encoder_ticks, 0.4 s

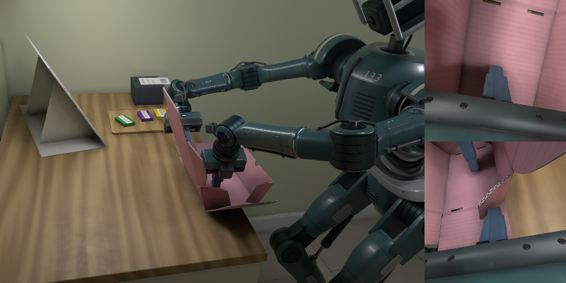R joints 61 40 -62 71 -61 71 -76, 545 -135 838, -2 81 -58, 100 3 1, 0. L joints 91 26 -104 86 -75 57 -35, 501 22 817, 1 -39 -92, -100 0 -1, 0. Torso joints 301. Base. Camera 838 1043 1464, -27 -86 -44, -96 26 7
2744,2506,1338,2855,1356,2854,1183,0,3087,2339,861,3027,1197,2694,1650,0,301,0,0,2048

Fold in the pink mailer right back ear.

2749,2503,1300,2939,1345,2787,1251,0,3073,2332,852,3015,1191,2688,1645,0,299,0,0,2048
